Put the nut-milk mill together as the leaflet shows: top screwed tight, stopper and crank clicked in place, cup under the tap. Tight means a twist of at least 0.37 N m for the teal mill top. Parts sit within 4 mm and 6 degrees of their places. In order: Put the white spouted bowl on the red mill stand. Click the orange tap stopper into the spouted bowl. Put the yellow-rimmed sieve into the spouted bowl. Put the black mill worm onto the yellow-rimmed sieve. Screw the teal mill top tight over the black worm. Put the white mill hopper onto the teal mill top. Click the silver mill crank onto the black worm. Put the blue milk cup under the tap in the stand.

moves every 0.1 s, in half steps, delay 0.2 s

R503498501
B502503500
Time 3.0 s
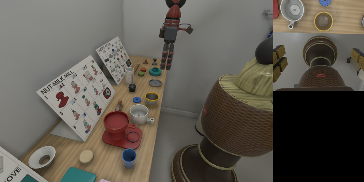C535 R541568410499600500518500598132e625437396

B506512500
B511525500
B517537500
R497498490 B522547500
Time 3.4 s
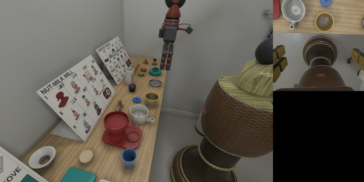C535 R540568408499600499518501598132e624437395

B526555500
B528559500
B528560499
B527559499
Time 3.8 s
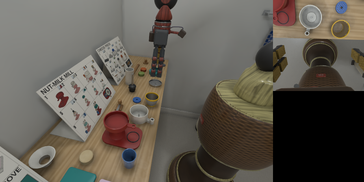C535 R526568390499600500518500598132e612437378

B525554500
B522546500
B518536500
B512525500
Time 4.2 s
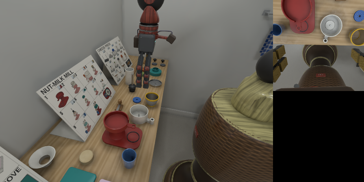C535 R511568369499600500518500598132e597437357

B505512500
hold
hold
hold
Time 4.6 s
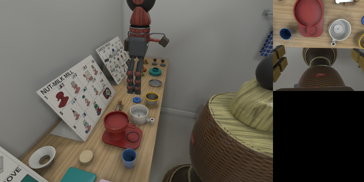C535 R506568361500600500519500598132e590437348

hold
R501520506500502500500
R509544520500504500496
R516572534500506500500
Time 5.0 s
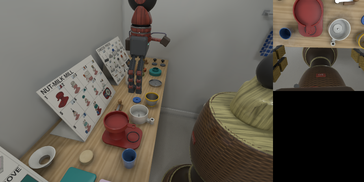C535 R506568362499600500519500598132e590437348

R516588543500508500492
R518598547500508500500
R517602545500508500500
R517602545501508502500
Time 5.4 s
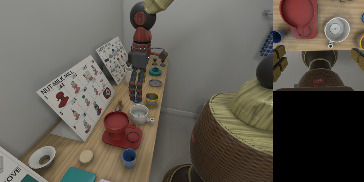C535 R508584369500600500523500597129e583440351

R517600545501508502500
R518598547501508502500
R517596545503508501500
R514578538503508501500
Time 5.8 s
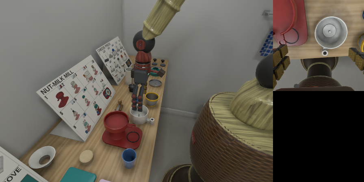C535 R511605378501600499529501596124e570449359

R511556526
R507526512501502502500
R505508504
hold
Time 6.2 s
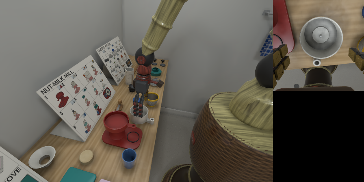C535 R514621385501600499533500594124e560458367

hold
hold
hold
R500496500
R502494499
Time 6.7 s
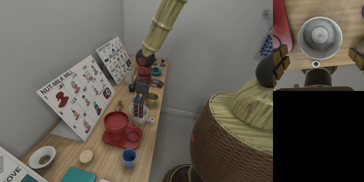C535 R514621385501600500533500594124e559459367

hold
hold
hold
R489510508
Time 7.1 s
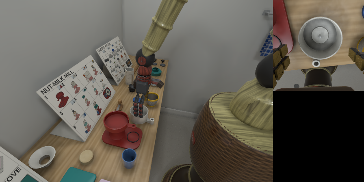C535 R514621385500600500533500594124e559459367

R476524515
R476544515
R487552509500500500485
R499544503
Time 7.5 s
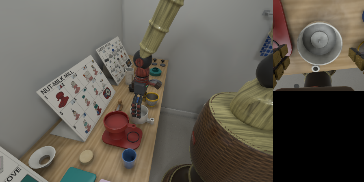C535 R510624387501600500533500594124e556461369

R504526500501500502466
R502508499
R502502499
hold
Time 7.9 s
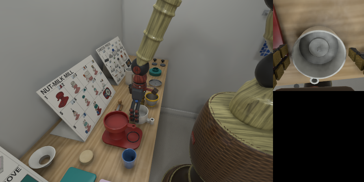C535 R510632387501600500533500594122e550468371

hold
R502498499
hold
hold
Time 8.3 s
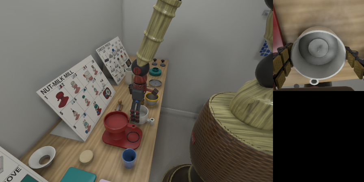C535 R509633387501600500533500594103e550468371

hold
R502474499
R499444498500496500500
R492410498501492502500
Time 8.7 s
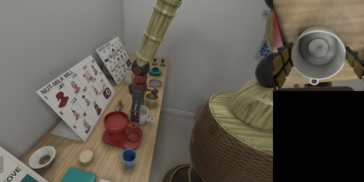C535 R510633387501600500533500594102e550468371

R486392494500488500500
R476384488500486500500
R465388480499484498500
R451404463499484498500
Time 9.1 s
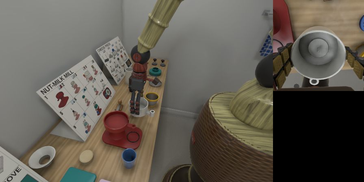C535 R507615386500600500527500596102e559458367

R438424447499484498500
R427456430500486500500
R426484424500486500500
R439504433498488501500
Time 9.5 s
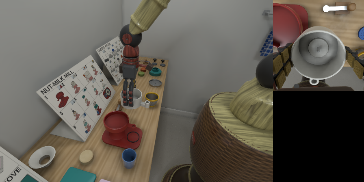C535 R497597378501600501516499599102e565451359

R456508451498490501500
R480504475
hold
hold
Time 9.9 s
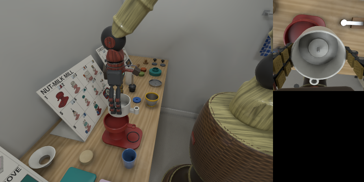C535 R485598365501600501508499600102e558454354

R502496504
R500498500
R495502487
R494504472
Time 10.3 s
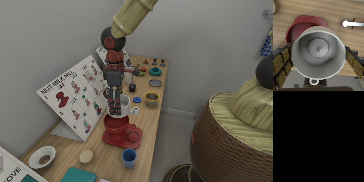C535 R485598365500600500508500600102e557454353

R493510461
R493516461
R494524476
R498528492
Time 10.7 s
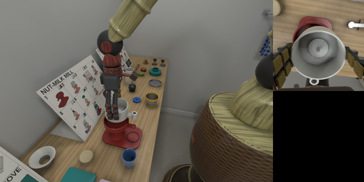C535 R483600359501600501509499600102e555455351

R503530501
R504528503
R501524502
R498522501
